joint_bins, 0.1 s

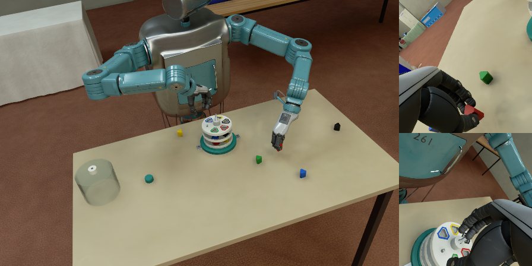R joints 112 42 -92 108 128 -68 -54, 410 -86 197, 2 0 -100, -42 91 0, 43, tips 15 18 124, 24 75 125, 6 76 125. L joints 84 40 -78 83 88 -53 -19, 602 155 60, 1 0 -100, -55 83 0, 10, tips 16 -35 124, 24 -60 125, 6 -59 124. Torso joints 235. Base. Camera 1399 -414 941, -74 23 -64, 38 92 -10

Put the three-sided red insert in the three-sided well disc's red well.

130 142 127 135 126 130 133 113 128 128 128 128 128 128 128 128 128 132 129 126 145 115 125 155 0 128 129 128 128 127 128 128 127 129 128 128 128 128
